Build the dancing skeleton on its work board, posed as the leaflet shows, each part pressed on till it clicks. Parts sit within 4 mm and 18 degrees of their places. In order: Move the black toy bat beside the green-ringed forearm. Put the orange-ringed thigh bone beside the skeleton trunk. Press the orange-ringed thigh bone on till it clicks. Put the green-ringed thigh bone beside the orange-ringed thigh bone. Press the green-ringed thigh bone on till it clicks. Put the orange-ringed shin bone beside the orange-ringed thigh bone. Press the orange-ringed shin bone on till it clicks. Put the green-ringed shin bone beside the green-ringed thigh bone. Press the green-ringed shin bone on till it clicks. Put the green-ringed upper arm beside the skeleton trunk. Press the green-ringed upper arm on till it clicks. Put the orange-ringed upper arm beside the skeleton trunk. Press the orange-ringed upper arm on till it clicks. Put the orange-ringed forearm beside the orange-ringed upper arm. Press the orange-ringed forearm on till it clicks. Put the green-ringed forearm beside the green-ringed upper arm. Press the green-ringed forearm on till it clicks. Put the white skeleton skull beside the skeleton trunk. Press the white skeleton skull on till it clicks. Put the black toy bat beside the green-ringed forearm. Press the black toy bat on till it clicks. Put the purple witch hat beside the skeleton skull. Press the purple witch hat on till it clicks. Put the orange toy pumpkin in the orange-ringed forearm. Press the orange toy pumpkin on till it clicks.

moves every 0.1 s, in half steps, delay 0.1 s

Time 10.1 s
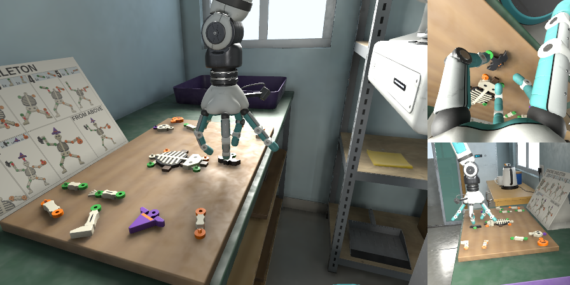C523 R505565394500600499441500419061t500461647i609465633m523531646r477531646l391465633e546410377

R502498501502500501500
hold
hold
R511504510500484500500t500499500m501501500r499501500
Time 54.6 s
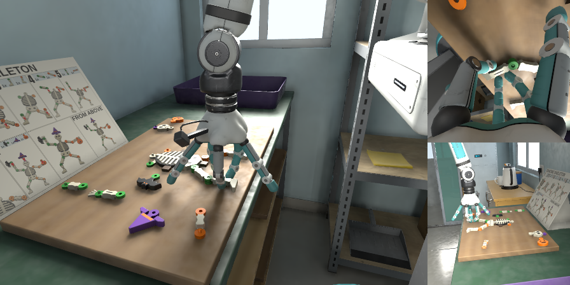C523 R502572371500600500517500599024t500480647i604466637m512516646r489515647l396467637e538414365

R502476501l493498494
R489472515i503499497l493498494
R464484538i502499498l494498494
R459498542l497499497
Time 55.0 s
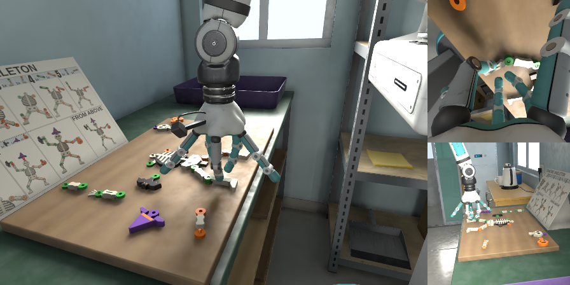C523 R500567373500600500517500599025t500480647i611464631m512516646r488516647l389464631e541411366

R479508524i503499497l498499498
R497510505i501500498
R504512499
R504516501i502499498
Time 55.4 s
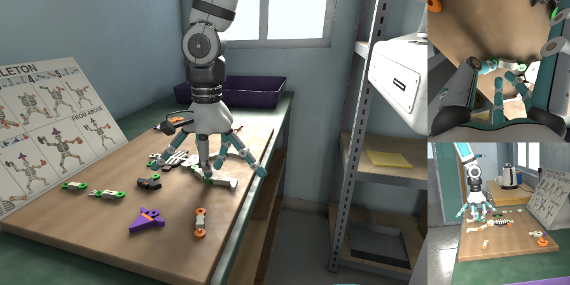C523 R495569377500600500517500599024t500481646i610464632m512516646r488516647l388464630e538414369

R503522503i502499498
R503522503
Rt500496503i502500498
R503520505t500495504i501500499
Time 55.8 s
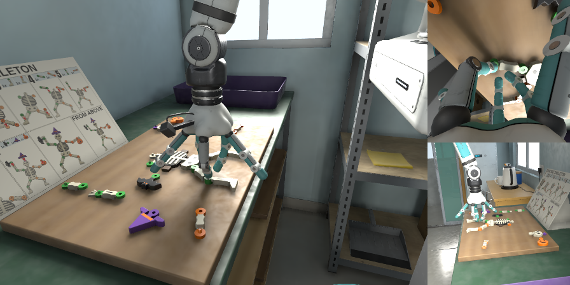C523 R495570377499600499517501599022t500484644i612464630m512516646r488516647l387463629e537415369

Rt500494504
Rt500493505
R503512505
R503500505t500492506
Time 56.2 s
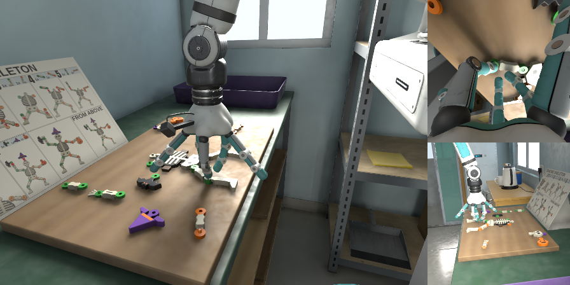C523 R495570377499600499517501599022t500483645i613464629m512516646r488516647l387463629e537415369

R503488505t500492505
R505478503t500492504
R498476499502494499500t500497501
R487480499500484500500t500503498
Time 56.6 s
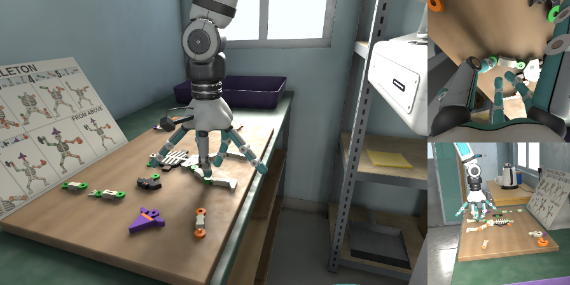C523 R495566378500600500517500599028t500475650i613464629m512516646r488516647l387463629e540413369

R468484498500466500500
R443484496500446500500t500504497
R430484493500432500500
R426484492500428500500t500501499
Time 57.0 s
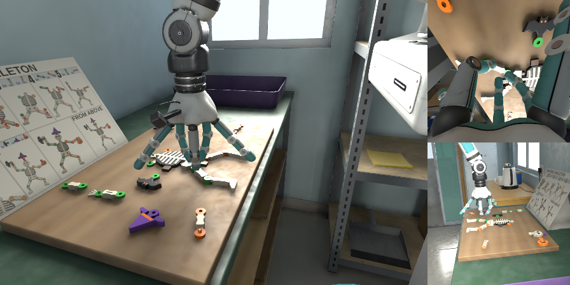C523 R486563377500600500485500599025t500479647i613464629m512516646r488516647l387463629e539413367

R426486494500428500500
R428490494500428500500
R428492494501428502500
R426494494499428502500
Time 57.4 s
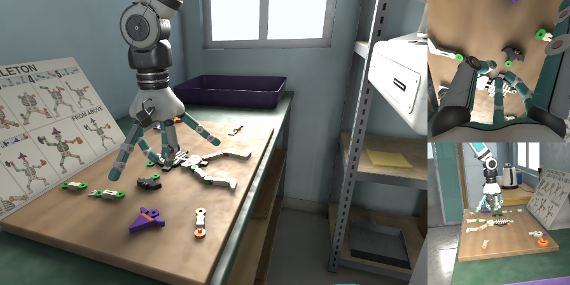C523 R467561375500600501430500571025t500480646i613464629m512516646r488516647l387463629e532420365

R426496494498428501500
R426498494500428500500
R428500494501428502500
R428502494501428502500
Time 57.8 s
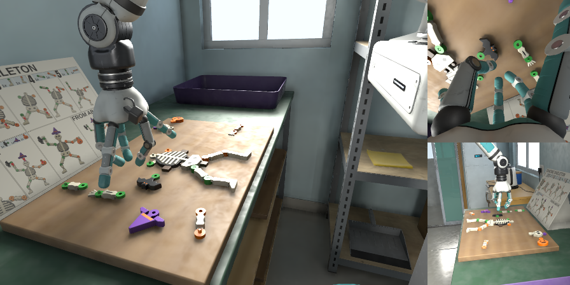C523 R452560374501600500405500530025t500480646i613464629m512516646r488516647l387463629e526426365

R428504494500428500500
R426506494500428500500
R426508494499428502500
R428510494499428502500
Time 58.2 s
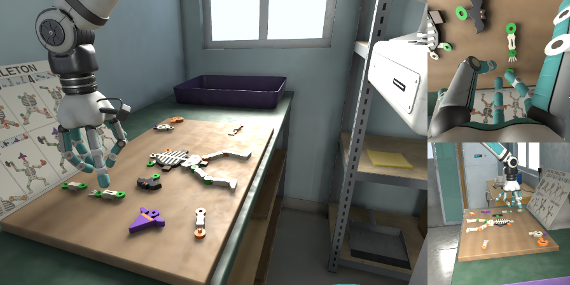C523 R435562372501600500403501475025t500480646i613464629m512516646r488516647l387463629e518437364

R439510495501440502500
R460510496501458502500
R479506499501478502500
R494502502501492502500
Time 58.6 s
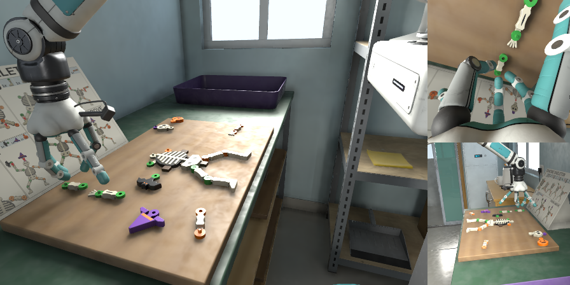C523 R423565371500600500421500439025t500480646i613464629m512516646r488516647l387463629e512451364

hold
hold
hold
R486504485500498500500
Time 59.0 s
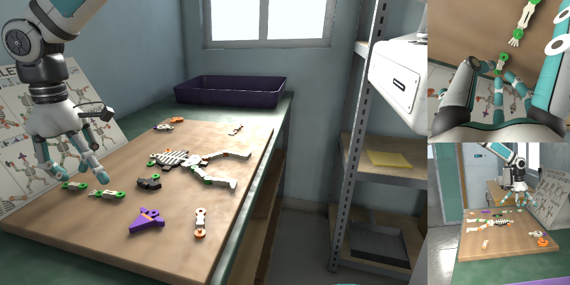C523 R423565371500600500422500438025t500480646i613464629m512516646r488516647l387463629e512451363

R472510472
R480514480
R495514495
R501512502
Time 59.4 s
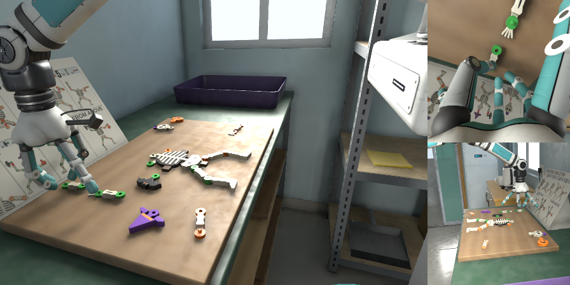C523 R418568367500600501422501437025t500480646i613464629m512516646r488516647l387463629e509457362

R502508501
R505504503
R507500504
R515500511t500499501
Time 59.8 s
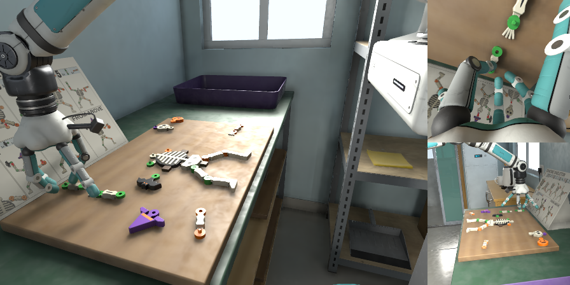C523 R419569367500600500422500437024t500481646i613464629m512516646r488516647l387463629e509459362

R523500517
R528498520t500497502
R530500521
R530500521t500496502
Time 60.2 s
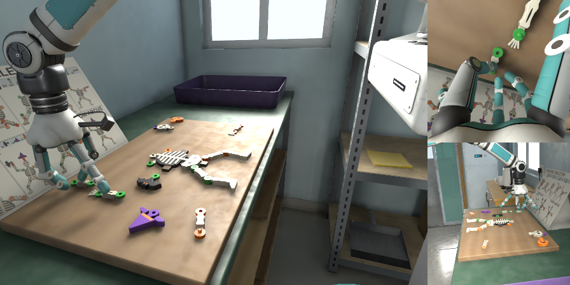C523 R423569371500600500422500437023t500481646i613464629m512516646r488516647l387463629e510454363

R530500521
R531500523t500495502
R528498522
R518490514t500495502
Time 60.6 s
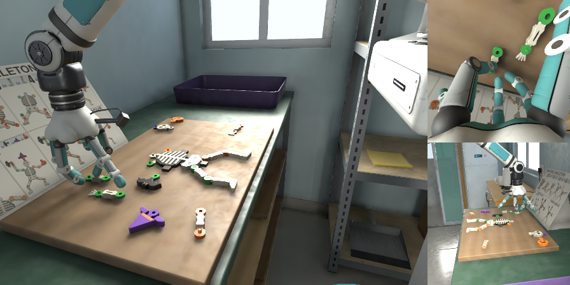C523 R429569375500600500422500437024t500481646i613464629m512516646r488516647l387463629e513449365

R507480504500498500500
R502480501500492500500t500499500
R507488504500482500500t500502499
R510490508500464500500t500503499
